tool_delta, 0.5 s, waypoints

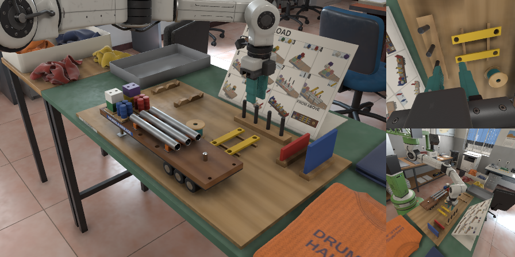R 172 460 945, 0 100 -1, -76 -1 -65, 30. Base. Camera 606, -1 51 86, 100 2 0

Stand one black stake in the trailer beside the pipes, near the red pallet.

R521458534501500500500 B500500500
